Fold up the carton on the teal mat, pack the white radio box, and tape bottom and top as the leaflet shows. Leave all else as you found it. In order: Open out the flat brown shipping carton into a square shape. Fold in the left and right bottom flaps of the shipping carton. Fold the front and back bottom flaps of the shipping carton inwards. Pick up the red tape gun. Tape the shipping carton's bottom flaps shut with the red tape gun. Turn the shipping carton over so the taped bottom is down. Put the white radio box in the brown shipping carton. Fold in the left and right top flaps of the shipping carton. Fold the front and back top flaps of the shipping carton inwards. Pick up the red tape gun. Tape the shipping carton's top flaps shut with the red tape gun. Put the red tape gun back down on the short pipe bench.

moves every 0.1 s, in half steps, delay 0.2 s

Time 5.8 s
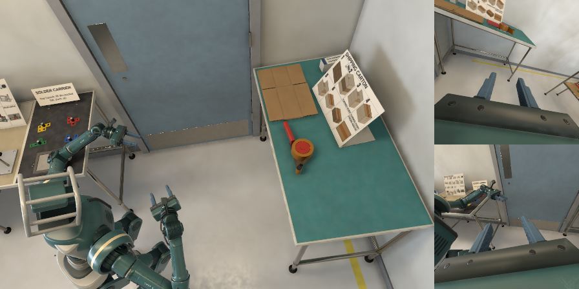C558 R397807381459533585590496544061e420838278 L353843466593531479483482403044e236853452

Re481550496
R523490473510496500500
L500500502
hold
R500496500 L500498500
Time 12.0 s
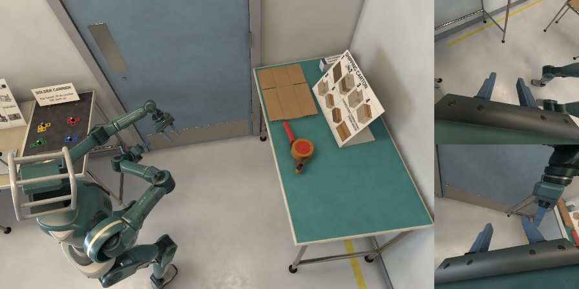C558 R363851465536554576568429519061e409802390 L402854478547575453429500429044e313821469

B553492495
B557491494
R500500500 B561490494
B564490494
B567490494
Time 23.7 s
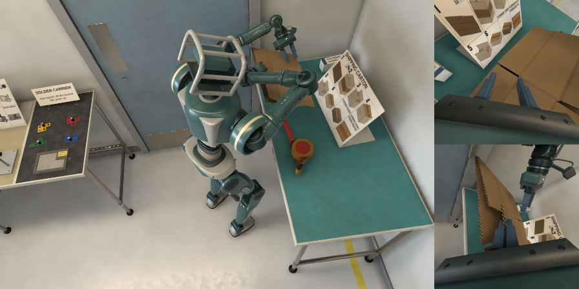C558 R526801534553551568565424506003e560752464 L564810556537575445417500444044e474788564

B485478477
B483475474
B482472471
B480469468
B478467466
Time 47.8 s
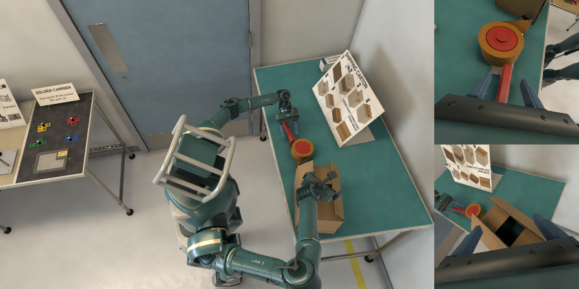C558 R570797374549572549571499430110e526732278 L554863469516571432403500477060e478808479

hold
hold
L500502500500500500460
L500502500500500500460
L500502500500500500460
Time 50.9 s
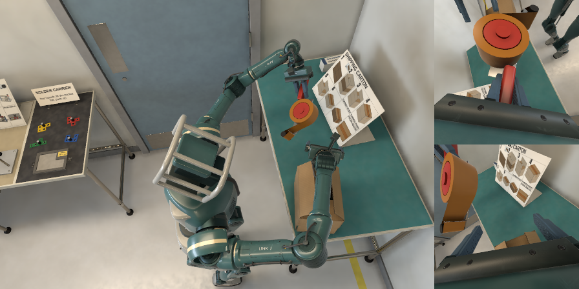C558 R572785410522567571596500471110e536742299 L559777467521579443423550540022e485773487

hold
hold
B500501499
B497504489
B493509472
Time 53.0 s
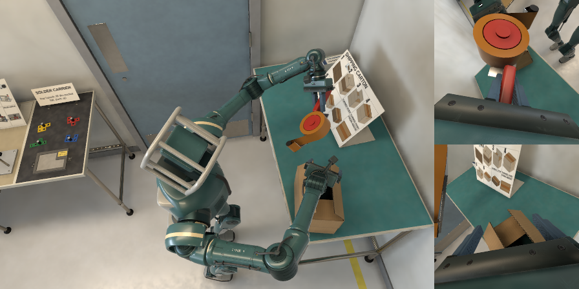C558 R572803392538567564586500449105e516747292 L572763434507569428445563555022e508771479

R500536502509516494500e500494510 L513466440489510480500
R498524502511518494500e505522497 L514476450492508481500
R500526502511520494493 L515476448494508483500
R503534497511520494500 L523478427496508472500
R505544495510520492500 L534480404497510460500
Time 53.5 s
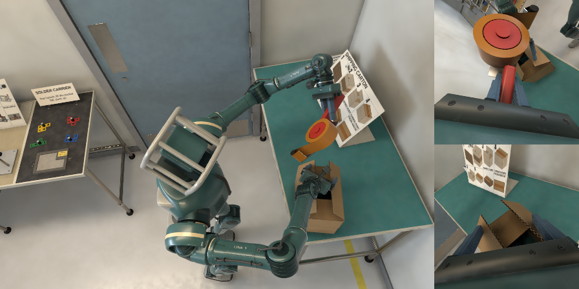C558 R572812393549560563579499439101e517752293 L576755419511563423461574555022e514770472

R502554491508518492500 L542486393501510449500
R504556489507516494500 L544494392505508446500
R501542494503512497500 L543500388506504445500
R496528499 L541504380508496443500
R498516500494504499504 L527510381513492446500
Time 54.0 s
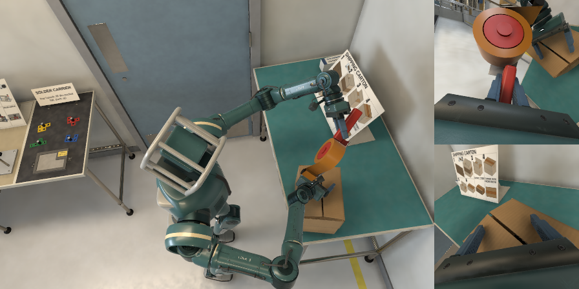C558 R573821391561550562570501429098e518774288 L585753392527559424502578562021e521771462

L512522385523494454500
R502514498 L492522389532496466500
R500514498497502503497 L480526392538492475500
L467528397541488481500
L460530400542484487500
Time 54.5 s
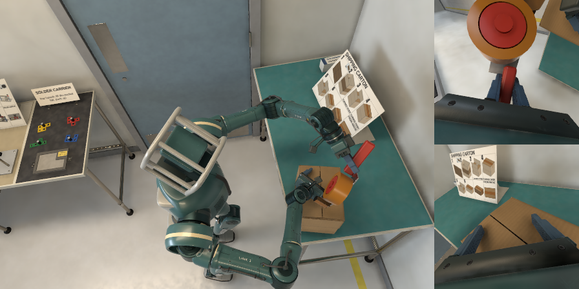C558 R572821392563549561570499428099e518775288 L586759361555559441525556579022e526768449

L452532404543482491500
L449532407545482492500
L448532411545482492500e493452364
L448530411543480493500e479462349
L461522435530486496500
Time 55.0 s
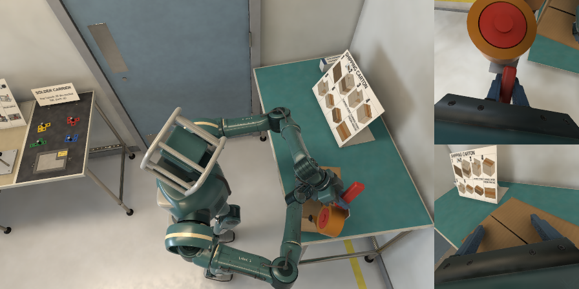C558 R572821392563549560570499428099e518775288 L574767336569569478516515598022e528755419

L481508471512494499500
hold
hold
L500498502500500500500
hold
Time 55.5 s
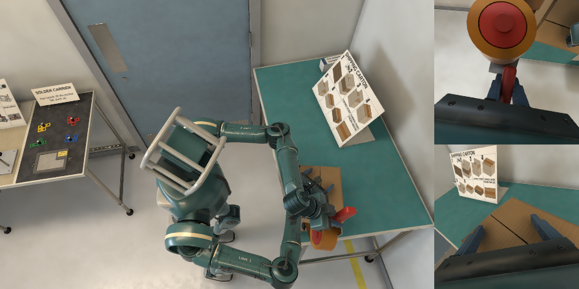C558 R572821392563549560570499428099e518775288 L569770328571570492509502600022e525752405

L500498500
R502516498e498520498
Re495540497
Re490556494
R503516495495500505500e487562495
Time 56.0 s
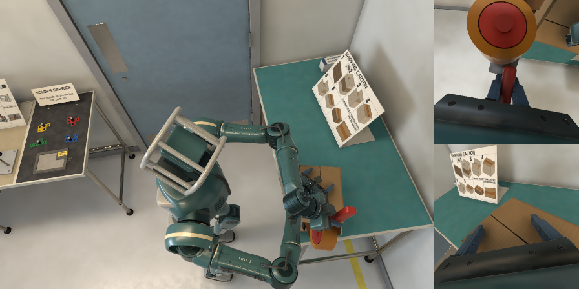C558 R572821392563549561570499428099e517779288 L568770328572569493509501600022e525752404

Re490546500 L500498500500500500500
hold
hold
R501516496 L502498502
hold
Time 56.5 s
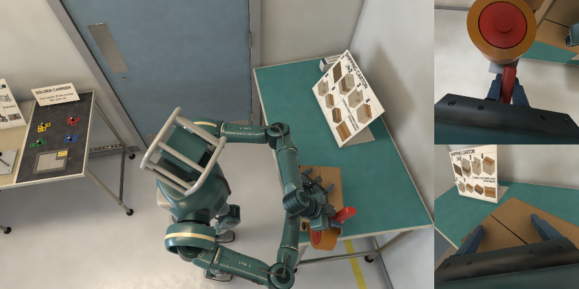C558 R572821392562550561570499429099e515787287 L568770328572569493509501600022e525752404

hold
R501522496 L501536504502502502500
R501528496 L500570510504502501500
R503528495 L503584516504502501500
L504574520504502501500
L503548524
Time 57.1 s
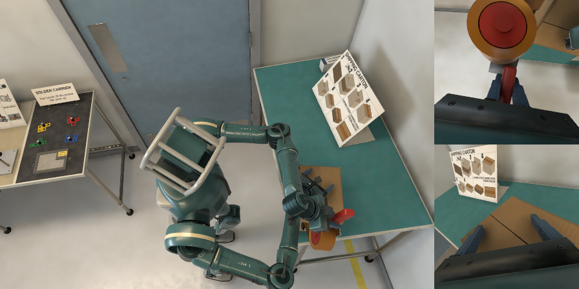C558 R572822392562549561570500429099e515788287 L568780329572569494510499599022e527757407

L502518528
L503500530
L504500530
L505502523
hold
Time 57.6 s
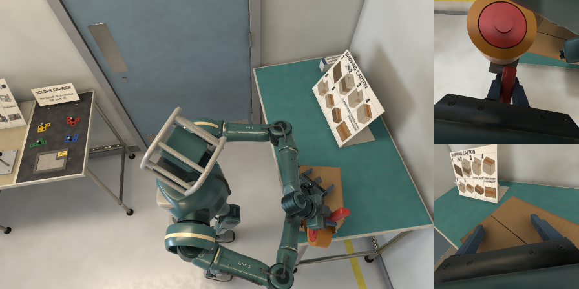C558 R572822392562549561570500429099e515788287 L569788335572569492511500599022e529761415

hold
hold
L503474514506500499500
L504450520504500499500e498476509
L505436521502500502500e497476507
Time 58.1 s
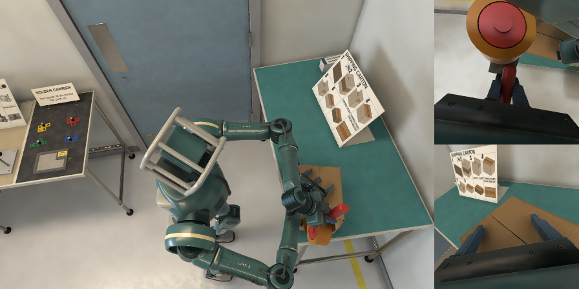C558 R572822392562549561570500429099e515789287 L569787337571570492510501599022e529760416

L504440520502502502500e497474505
L506448519502502500500
L505458521498500498500
L506476536492500500500
L507492550488500501500
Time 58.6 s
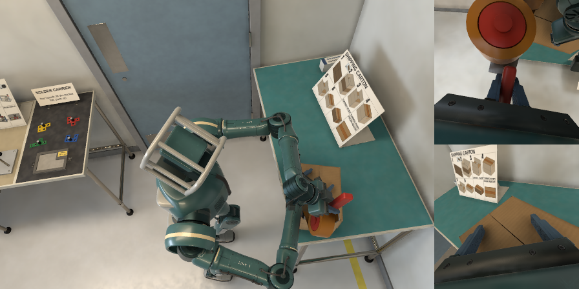C558 R572822392562549561570500429099e515788287 L570773342571570491511502599022e529754419

L507508543490500502500
L503516524492500502500
L501514506
hold
hold
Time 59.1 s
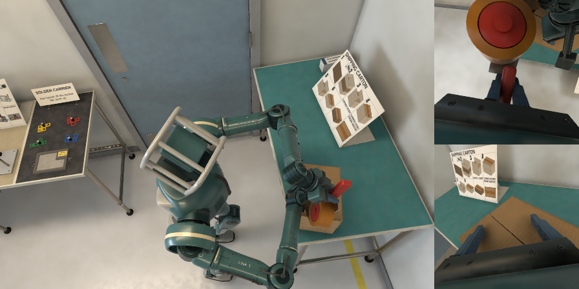C558 R572822392562549561570500429099e515788287 L571774350571569486511509599022e529758430

hold
hold
hold
L504500501
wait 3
L502504502
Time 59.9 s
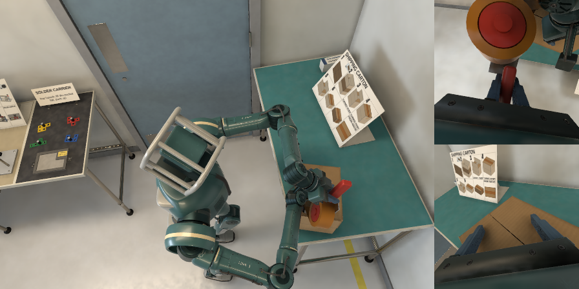C558 R572822392562549561570500429099e515788287 L571774350571569486511509599022e529758430

L502508502
hold
L500502500
hold
hold
R472500496498506509500 L502504502
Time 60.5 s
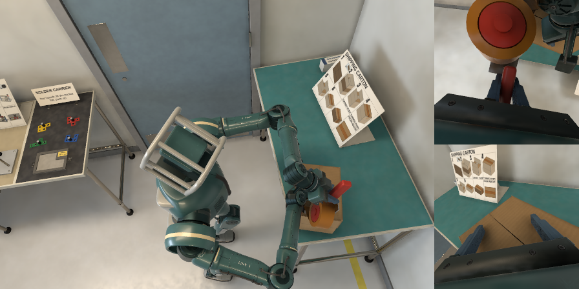C558 R572822392562549561570500429099e515788287 L571775350571569486511509599022e529758430

R441478494503510512500 L503506503
R420470491508512517500 L503508503
R411482485511514520500e487516480 L503510512498500500500
R417504483511514520500e486524483 L508510556486500501500
R434518488510512516500e485530489 L514510601474500502500
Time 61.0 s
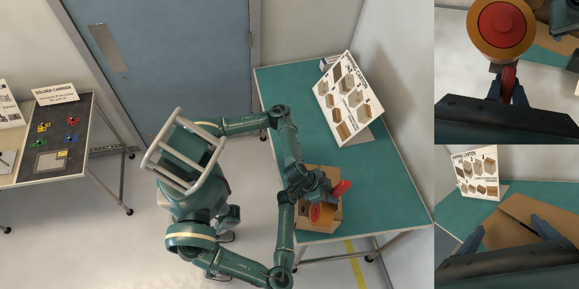C558 R557817390562552559564510424099e513791283 L571775351570570485511510599022e529758431

R464532496e487530495 L517512632470500503500
R487538499501504504500e489524498 L517516633469498501500
R500536498 L514520630472500502500
L513524632479502507500
L512524630481502508500
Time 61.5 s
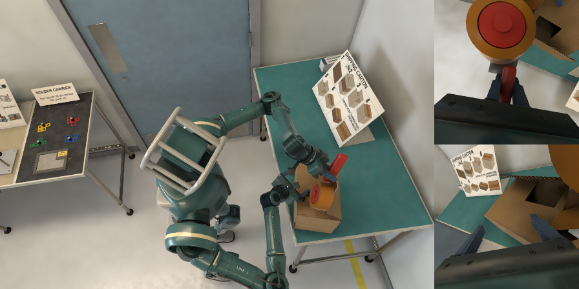C558 R547819389563552558559517421098e511796282 L574776376571562467509538592022e518771466

L511526625483504508500
R505532493 L510524623488506509500
L511528616488504509500
L512534610487502507500
L512538610485502507500
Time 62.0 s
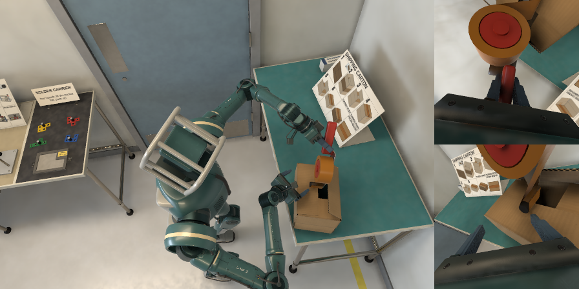C558 R547820389564551558559515421098e511796282 L577780408569554451509560579022e493777490

L512540610486504509500
L510540602490504508500
L507532580497502507500
L508524556505500503500
L509518543
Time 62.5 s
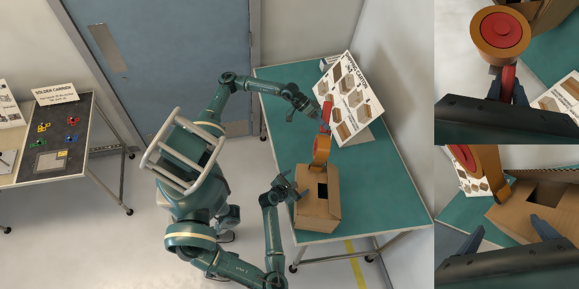C558 R547820389564551558560515421098e511796282 L580785436566544439507577563022e476776498

L506518538510500500500
L505518523502500500500
L505522513494500501500
R501532494501502514500 L503520497492500502500
L500508484
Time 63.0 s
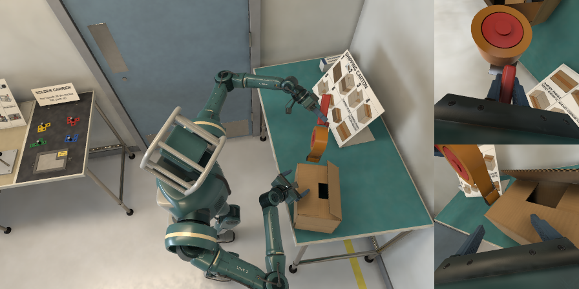C558 R548820389564551558560515421098e511796282 L581790444566546441507575566022e474776499

L499504476494500501500
L499504476
L501502485
hold
L503498493
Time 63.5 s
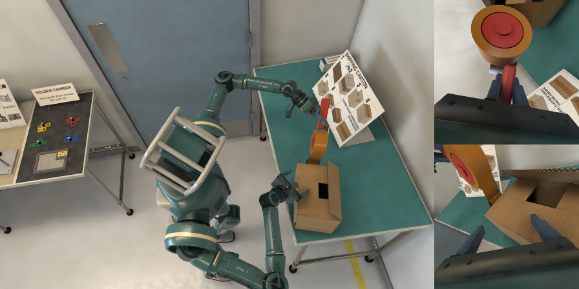C558 R548820389564551558560515421098e510796282 L580793440566545440507576565022e474776499

hold
hold
L502500491
L501500487
hold
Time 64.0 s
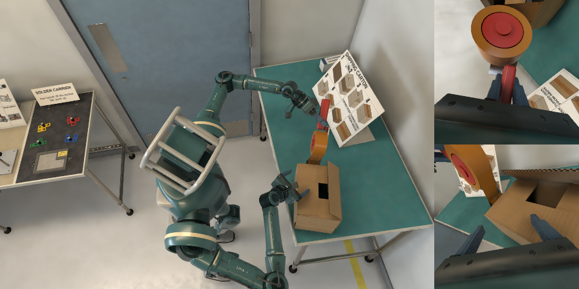C558 R548820389564551558560515421098e510796282 L580792440566546440507575565022e475776499

L502498489
hold
hold
L502516489
L501532487
L501544487
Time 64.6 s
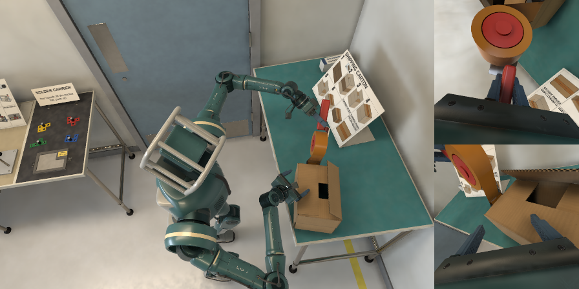C558 R548820389564551558560515421098e510796282 L580793439566546441507575566022e475776499

L501536485
L499514478500502502500
L497488468510502500500
L497476460516502500500
L498474455520500500500
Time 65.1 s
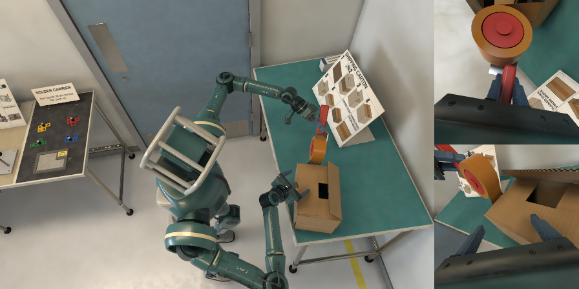C558 R548820389564551558560515421098e510796282 L580799436567550444508570571022e476777498

L498474451520500500500
L498476453518500498500
L500486463508502498500
hold
R499532496
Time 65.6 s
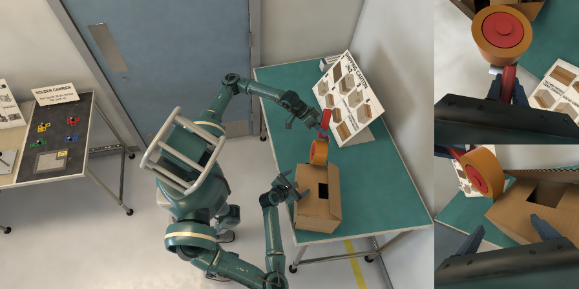C558 R548820389564551558560515421098e510796282 L579793428569559458509550586022e484778495

hold
L500502482493502504500
L498498464502502502500e522500489
L496492446511502502500e539500481
L498496451504502501500e530500485
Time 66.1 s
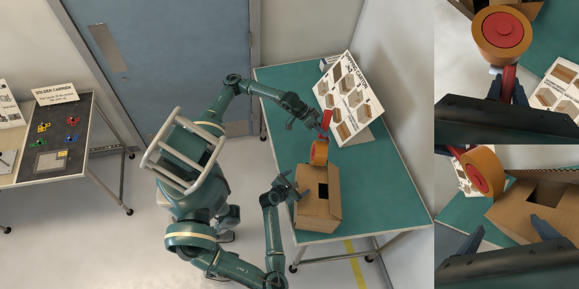C558 R548820389564551557559514421099e511796282 L579791426569561462509545589022e486778494

hold
hold
L498510482
R498524500 L499506488487502507500
R496484501 L506492527483500516500
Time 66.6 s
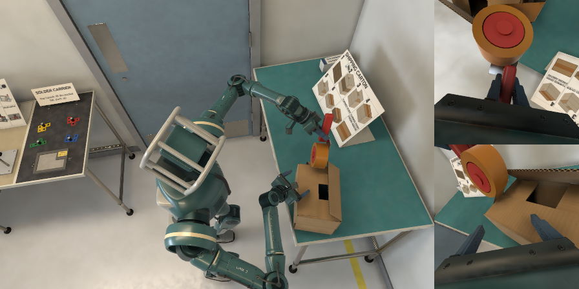C558 R548820389565551556559514420099e511796282 L579790423570562465509540591022e489777493

R497438503503498512511 L512478573479494527500
R508408507497490505500e522428499 L516470603478486538500
R523414511490480502500e522410497 L514476601475480546500
R558438512482470500500e517416504 L511480586475478553500
R588458509477462499500e516422515 L506482574475478555500
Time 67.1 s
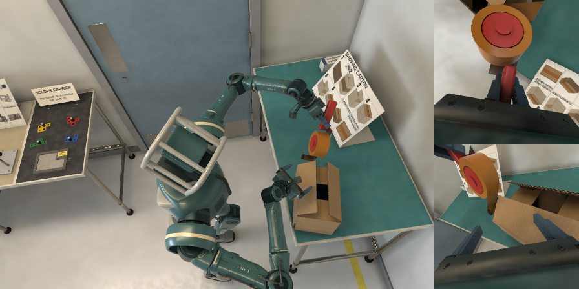C558 R550805390558556559563514424110e515783282 L582786440554573459489555583022e489774493

R600466509477458497500 L496478556473480555500e549482471
R594468510479460496500 L486472538473480555500e545472472
R559478506487476497500 L471462508475480555500
R519496502496490499500 L460466484479482552500
L469474480487488534500
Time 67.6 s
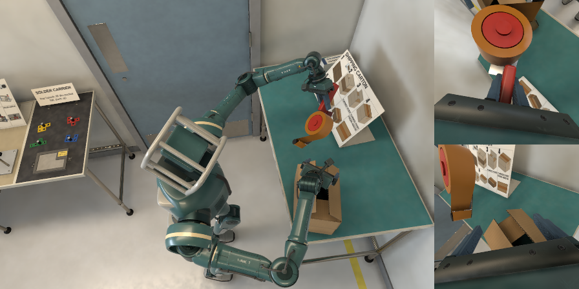C558 R572796392540567563584500446110e518768289 L580779453523582448447555565022e501769486

L488490490495496513500
L498500500
hold
hold
hold
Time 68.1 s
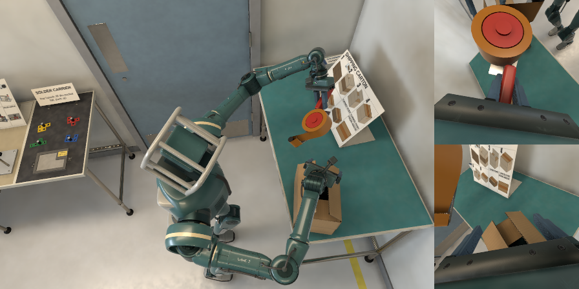C558 R572796392540567563585500447110e518768290 L576776451513582445437550559022e503767484

L498496498
L496496499
hold
L498498498
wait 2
B500501499
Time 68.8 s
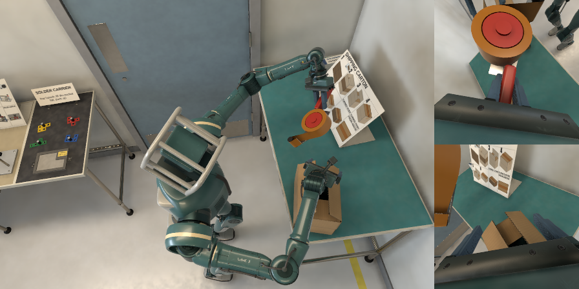C558 R572796392540567563585500447110e518768290 L576776451513582445437550559022e503767484

B499507493
B497516485
B496523479
B496524477
B496521480
B498512488
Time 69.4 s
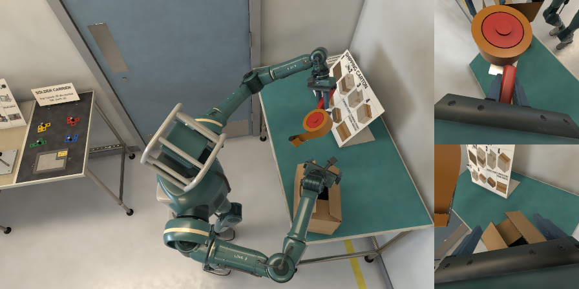C558 R572796393543567561582500442110e513768293 L579776452510582444440550563022e508767489

hold
hold
hold
hold
hold
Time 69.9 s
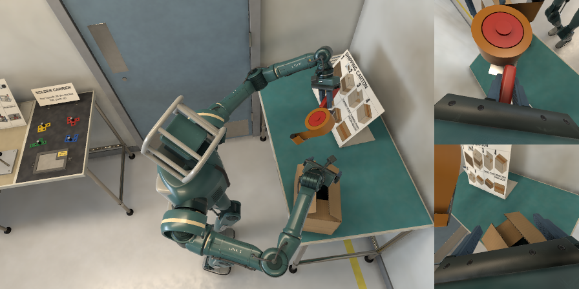C558 R573796393544567560580500441110e511768295 L581776451509582444441550564022e510767490

hold
hold
R493526497500492500500
R489554496500486500495
R493566497503496497500
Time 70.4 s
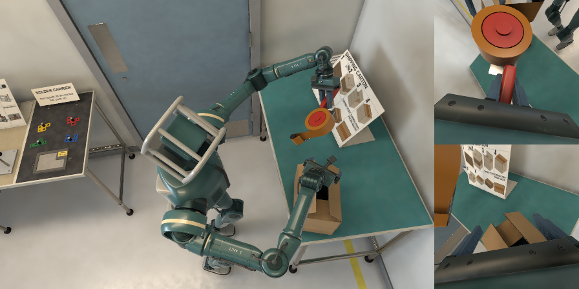C558 R572800393542567561583500444109e511769294 L581776451509582444441550564022e510767490

R500562502508512492494 L500492492496500499500
R501554504512526489500 L501468451479496490500
R500548502516530488500 L504442405463490481500
R500540498514524489500 L505432382461490474500
R499544494508516492500 L504434376467494470500
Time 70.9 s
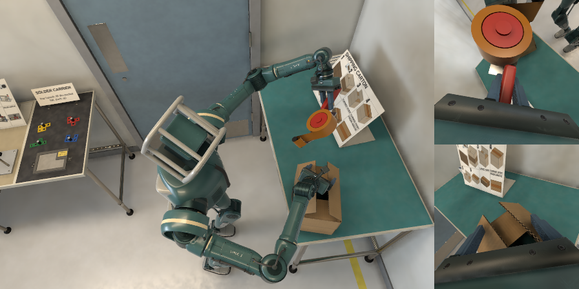C558 R572813394554558560575499433099e509781292 L581770441517574435443561555022e509769491

R501546494505512495500 L502448377478500466500
R501546494505512497500 L501460375489502459500
R501534494 L499472373502506454500
L496480372512508452500
L497490376522508450500
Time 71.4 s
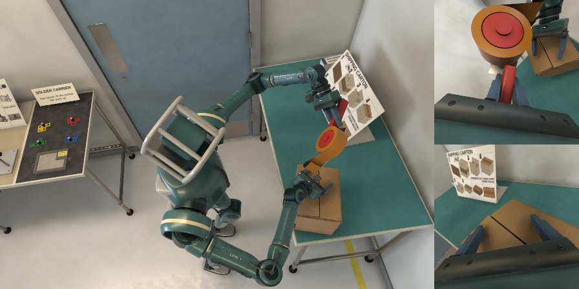C558 R571821393564550558567500426099e506793292 L581759409539555426468583545022e512772488

R502514498497502503500 L497496382528508451500
L495498384530510450500
L493500385532510450500e544472429
R500512498 L490504381537508453500e544468419
L486506378540506457500e543464405
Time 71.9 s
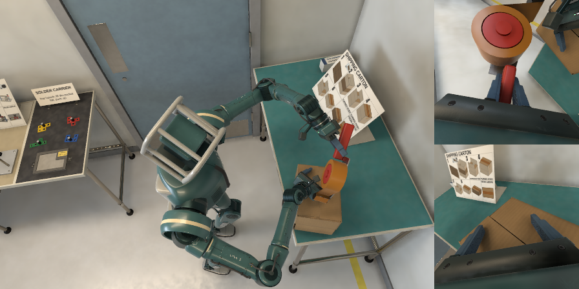C558 R571821393565550558567500425099e506794292 L580758378558551437509574567022e523768473

L480512380541502462500e537456389
L474518383545498470500e530452375
L465526387549492479500
L458532392553486488500
L451536398552480495500
